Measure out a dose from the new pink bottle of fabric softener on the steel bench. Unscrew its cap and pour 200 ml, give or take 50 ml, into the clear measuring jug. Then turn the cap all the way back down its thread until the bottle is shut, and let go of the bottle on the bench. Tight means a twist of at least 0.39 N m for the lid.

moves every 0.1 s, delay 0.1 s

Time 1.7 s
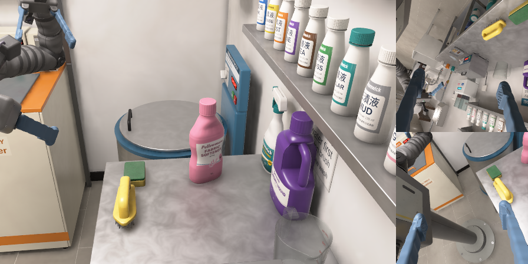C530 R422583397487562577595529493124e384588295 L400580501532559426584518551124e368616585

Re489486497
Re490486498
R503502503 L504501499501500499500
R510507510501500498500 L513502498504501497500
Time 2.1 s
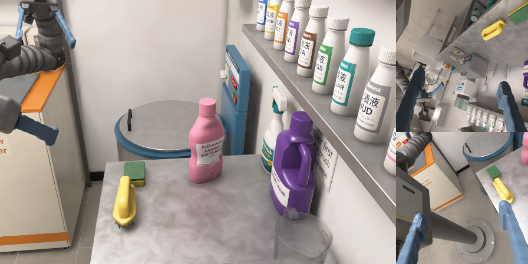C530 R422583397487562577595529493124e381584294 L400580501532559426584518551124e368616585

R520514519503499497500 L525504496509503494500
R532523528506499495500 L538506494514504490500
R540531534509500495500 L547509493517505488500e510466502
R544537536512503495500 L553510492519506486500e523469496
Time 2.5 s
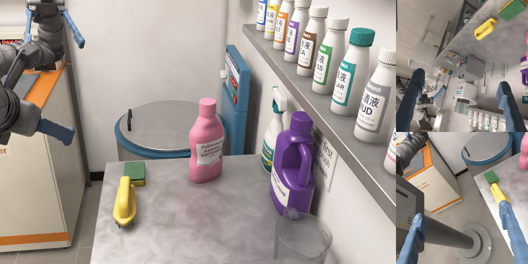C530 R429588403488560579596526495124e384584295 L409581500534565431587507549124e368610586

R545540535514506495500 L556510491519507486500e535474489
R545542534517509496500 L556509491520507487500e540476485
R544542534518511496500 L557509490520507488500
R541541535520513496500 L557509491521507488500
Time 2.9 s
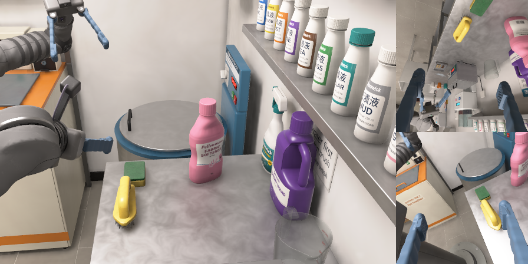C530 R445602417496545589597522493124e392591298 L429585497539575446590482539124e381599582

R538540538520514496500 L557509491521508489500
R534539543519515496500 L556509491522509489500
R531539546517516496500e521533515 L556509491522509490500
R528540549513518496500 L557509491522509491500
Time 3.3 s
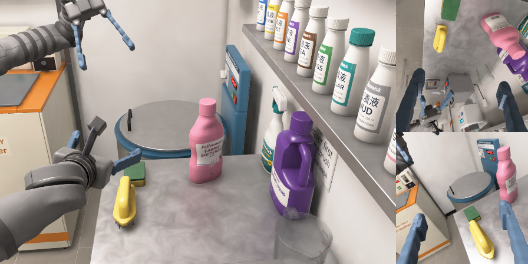C530 R455614429509527596596521484124e396599300 L445588494542581459591466525124e390593577

R525541549509519495500 L557509491522509492500
R524543550505519495500 L557509491522510493500
R524543549501519495500e552473541 L556509491522510493500
R526543546497520494500e559460553 L555509491522511494500
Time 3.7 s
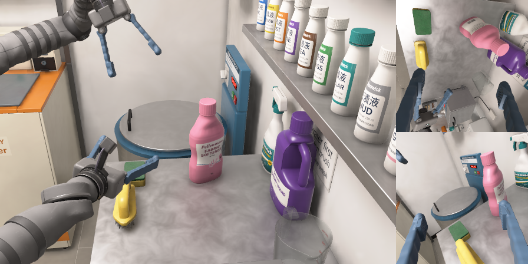C530 R464629447531516594592519466124e410604311 L466591492544587477589455503124e403582567

R530543542493522493500e560460564 L551508492523511495500
R533541539490523492500e557470572 L543506493523511496500
R535536539489523493500e551483577 L531504495523515496500
R534530540490523495500e544494580 L517502497522525496500
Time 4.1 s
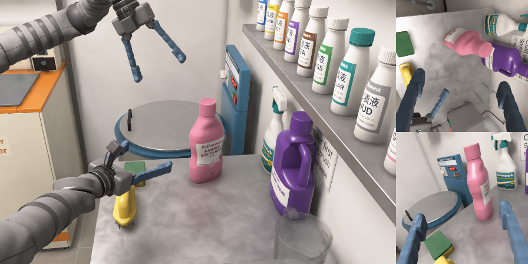C530 R473641460551518584584510447124e424596327 L480594490545589491587454482124e409576558

R532526540491524498500 L507501499522535496500
R528523539491524501500 L502500500522541497500
R522521534492522503500 L501499500519537497500
R515518526493518504500 L500499500513524498500
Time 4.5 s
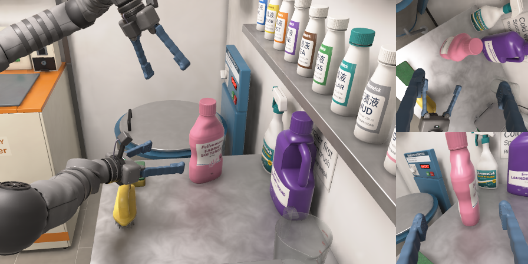C530 R483649473571524566568502427124e436596352 L483594489546589497570461441124e410570555

R509513517495513504500
R504508509
L500500499
R500501501499501501500
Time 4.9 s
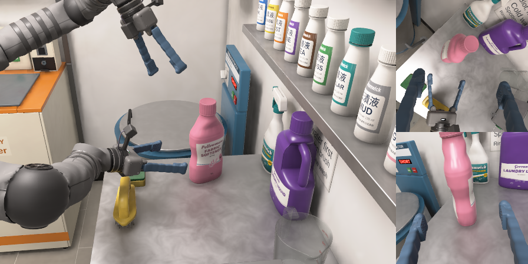C530 R486654479578530555557500418124e440598367 L483594489547588497560466428124e409568555

hold
hold
hold
R509503505500500500494
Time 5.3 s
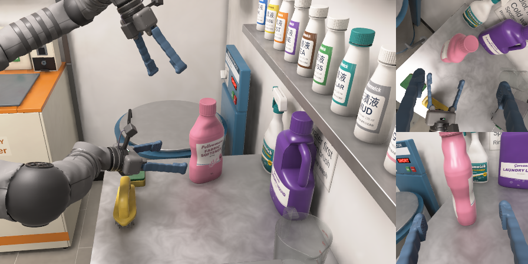C530 R486654479578531554557500418124e440598368 L483594489547588497560466428124e409568555

R519507511500501500487
R533512520
R542516527500501500481
R547515530e501507538 L500500501
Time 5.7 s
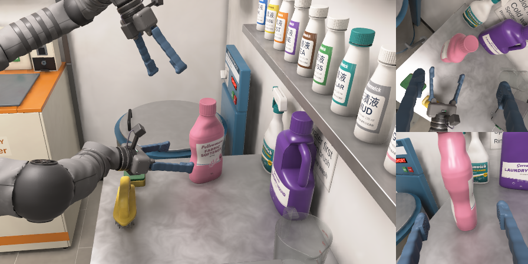C530 R493656483579531553556500417107e440599372 L483594489547588497560466428124e409568555

R546513530500500500493e500506539
R540508526e499504535
R533505522500500500494e498504530
R526503517e498503524
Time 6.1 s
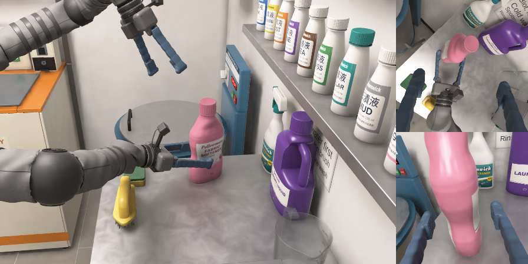C530 R508660493579531553556500417092e440602386 L483594489547588497560466428124e409568555

R521502514e498503520
R514501509e498502513
R507501505e499501507
hold
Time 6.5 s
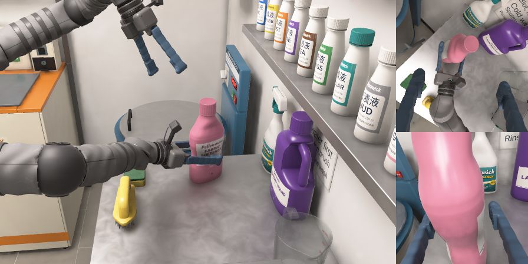C530 R514661497579531553556500417092e439603391 L483594489547588497560466428124e409568555

R500500500500500500460
R500500500500500500460
R500500500500500500460
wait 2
R500500500500500500460
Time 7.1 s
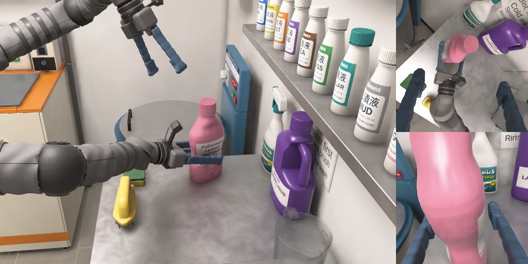C530 R514661497579531553556500417081e439603392 L483594489547588497560465428124e409568555

R500500500500500500460
R500500500500500500490
R500500500500500500490
R500500500500500500490
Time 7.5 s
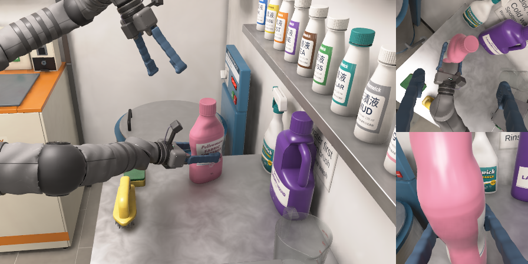C530 R514661497579531553556500417058e439603392 L483594489547588497560466428124e409568555

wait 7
R500492500
R500483500
R500470500
R501461500
R500468500
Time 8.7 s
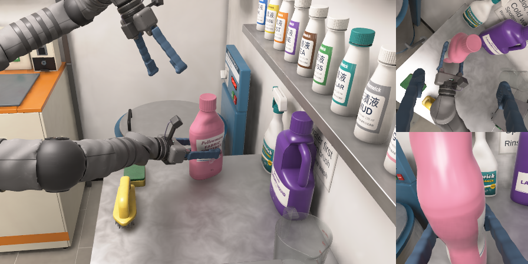C530 R514656497579531553556500417058e440600391 L483594489547588497560466428124e409568555

R500480499
hold
hold
R500498500
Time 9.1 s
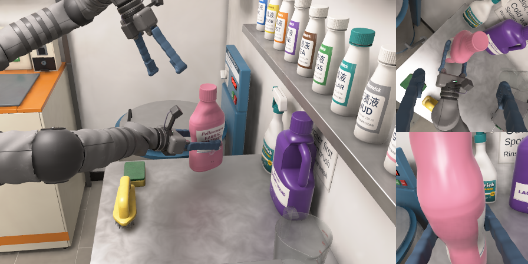C530 R514650497579531553556500417058e440594390 L483594489547588497560466428124e409568555

hold
R491498497 L501501499500500502490
R476499491 L504503499500500505500
R462499486e501496478 L508506499501500510481
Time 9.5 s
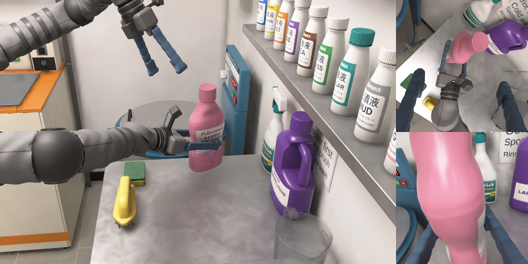C530 R511650496579531553556500417058e440594388 L483594489545589497561467428124e409568555

R454499482500500501500e501496475 L513509498501500515500
R460499485e501497480 L516511498502500519475
R474499490e500498487 L517512498502500520500
Re500499495 L517513497502500521490
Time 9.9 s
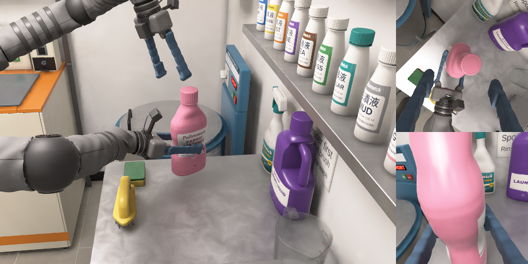C530 R498650491579532553556500417058e441593381 L488597489527596498566480427096e415564545

R497498499 L517513498502500521500
L516511498502500519491
L514508498501500515500
L509505499501500510500
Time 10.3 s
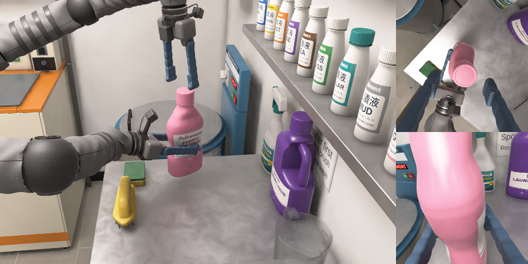C530 R498650491579532553556500417058e441593381 L493601488506600499568495427076e420561533

hold
hold
hold
hold
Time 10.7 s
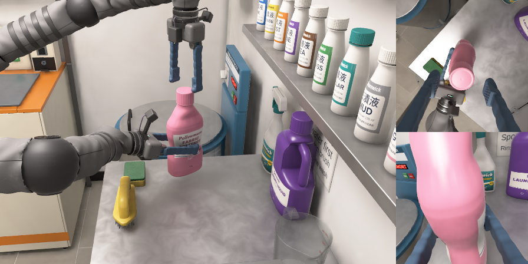C530 R498650491578532553556500417058e441593381 L495602488500600500568500427076e423560524

hold
R500504500 L500510500
R499511500 L500522500500500500496
R499518500 L500537500
R499522500 L500545500500500500493e505531517
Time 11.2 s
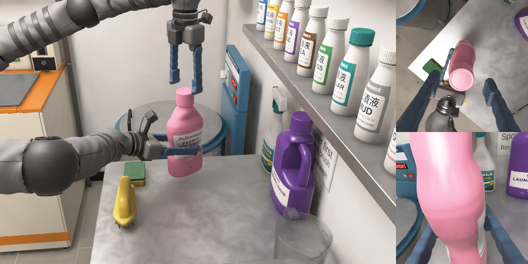C530 R498651491578532553556500417058e441594381 L495605488500600500568500427076e423561525

R500521499 L499544500
R500518499 L500538500
R499514499 L500530500500500500497
R499511500500500501500 L500524500
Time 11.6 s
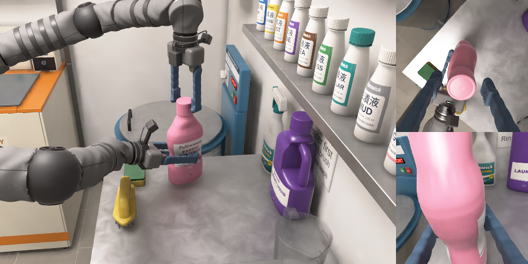C530 R498659491578532553556500417058e440601382 L495620488500600500568500427067e425572531

R499507500 L499516500
hold
R499501499
L500501500500500500460
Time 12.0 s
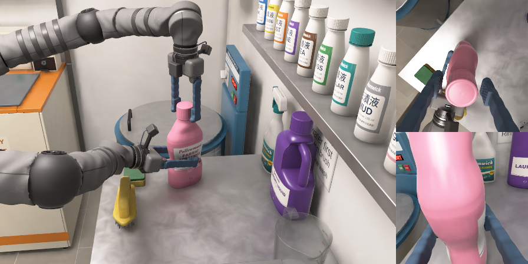C530 R498661491578532553556500417058e440602382 L495625488500600500568500427066e425575532

L500501500500500500460
L500501500500500500460
L500501500500500500490
L500500500500500500490
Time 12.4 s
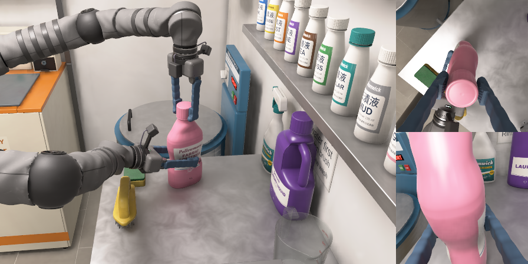C530 R498661491578532553556500417058e440602382 L494625488500600500568500427048e425575532

L500500500500500500490
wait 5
L501500500500488500500
L501500500500475500500
L501500500500455500500
L500500500500439500500e502511501
L500500500500430499500e502514501
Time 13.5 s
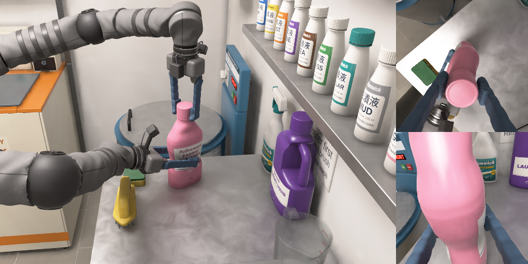C530 R498661491577532555558501418058e440601381 L495625488500600500586500450048e425576531

L500500500500427499500
L501500500499427500500
L501500500499427500500
L501500500499427499500
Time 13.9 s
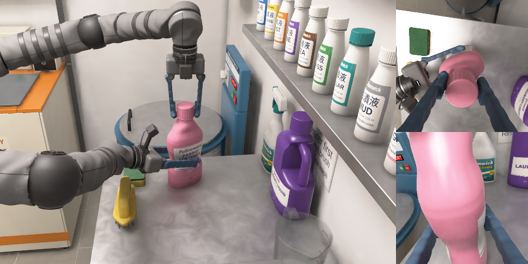C530 R498661491578532553556501417058e440602382 L494625488500600501598500519048e426579531

L500500500500427499500e500504501
L500500500500427500500e500502500
L501500500500426500500e500499500
L501500500499426500500e500501500
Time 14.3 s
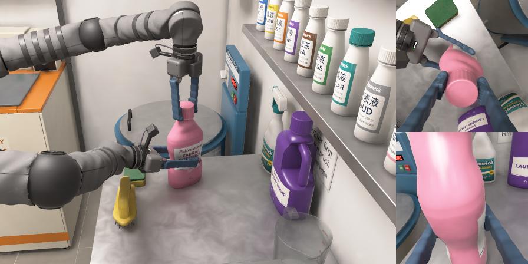C530 R498661491578532553556501417058e440602382 L494625488500600500552500585048e426581531

L501500500499427500500e500500500
L501500500499427500500e500501501
R499501499500500500500 L501500500499427499500e500500501
L501500500499427499500e499500502
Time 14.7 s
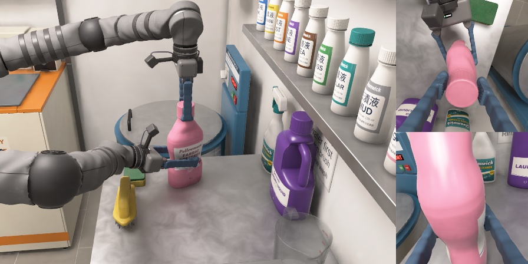C530 R498661491578532553556500417058e440601382 L494624488500600501472499596048e426580531

L501500500499427499500e499501502
L501500500499427499500e499501502
L501500500499427499500e500503502
L501500500499427499500e499502503
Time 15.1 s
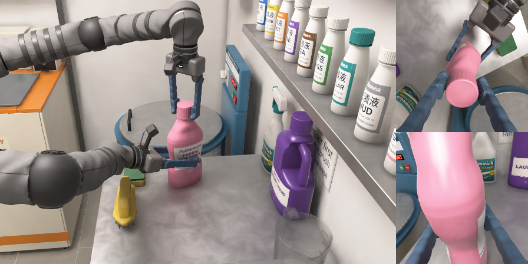C530 R498661491578532554556500417058e440601382 L494624488499600501410499544048e426580531

L501500501500427499500e500503503
L501500501500427499500e499501502
L501499501500427499500e499500502
L501499501500427499500e499500502
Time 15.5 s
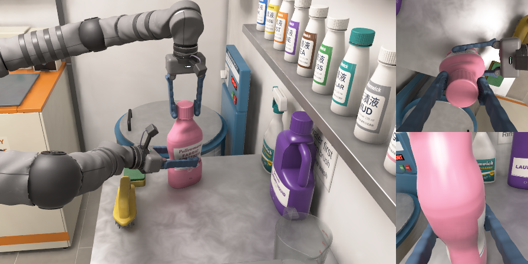C530 R498661491578532554556500417058e440602382 L494624488499600500407499463048e426581531

L501498501500430499500
L501496500500450499500
L500494500500472500500
L500495500
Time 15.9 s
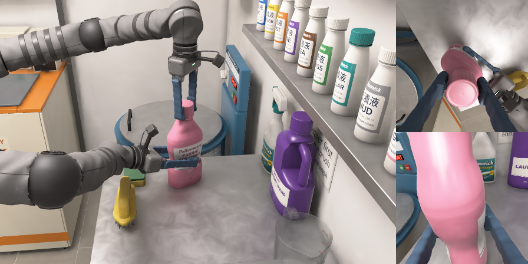C530 R498661491578532553556500417058e440602382 L495624488500600500459500409048e426581531

hold
hold
hold
L500491500
L500480500
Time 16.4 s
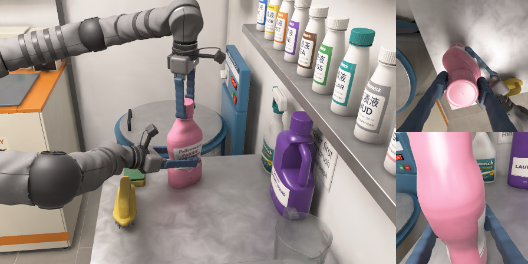C530 R498661491578532553556500417058e440602382 L494623488500600500467500406048e426580531

L501465500
L501454499
L505448498e496457476
L509447496
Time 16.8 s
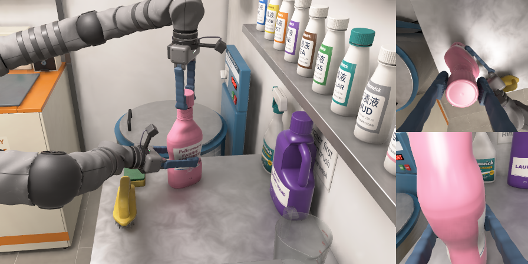C530 R498661491578532553556500417058e440602382 L495614488500600500467500406048e426574528

L512455495
L511465496
L508479497
hold
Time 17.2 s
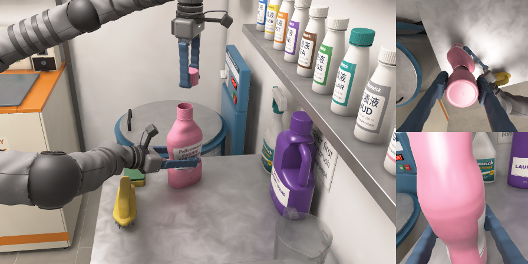C530 R498661491578532553556500417058e440602382 L498598487500600500467499406048e425561516

hold
R500501500
hold
L500500500
R500495500
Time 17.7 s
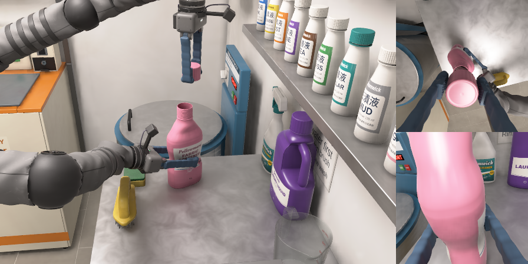C530 R498661491578532553556500417058e440602382 L499595487500600500467500406048e425560512

R500484499
R504474492502500502500
R513465479505501504500e500472476
R521471463508503508500
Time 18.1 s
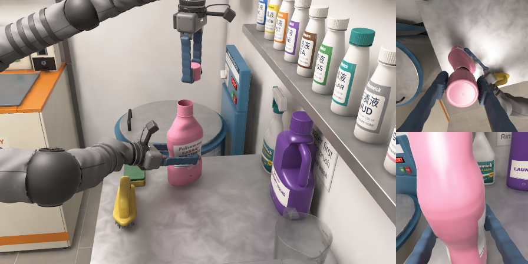C530 R498657489578533553556502417058e440599381 L499595487500600500467500406048e425560513

R529481450510504511500
R532492443512505513500
R534498440512505514500
R535500439512505515500
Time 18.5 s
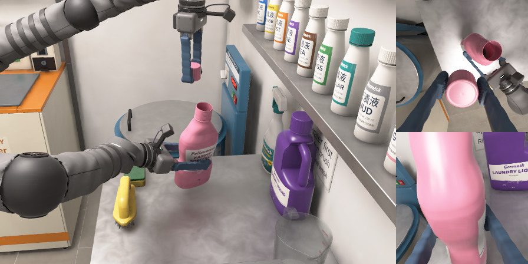C530 R507652474576537554551518416058e440593367 L499595487500600500467500406048e425560513

R535500438512505515500
R535500438512505515500
R534501438512506514500
R534500439512506514500
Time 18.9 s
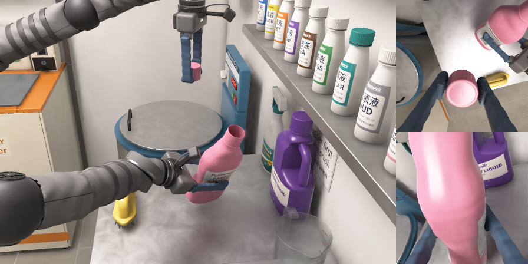C530 R521653451571543556540540418058e435591349 L499596487500600500467500406048e425560513

R534500439512506515500
R530499446513505516500
R522499460515504517500
R512496477516503517500
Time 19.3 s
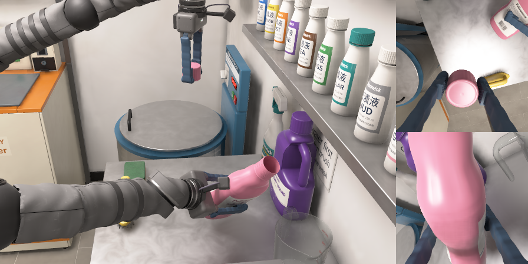C530 R531653433566547559527558423058e433586344 L499596487500600500467500406048e425560513

R504495491516502517500
R499493498516501517500
R497491502517500517500
R496488504517500517500
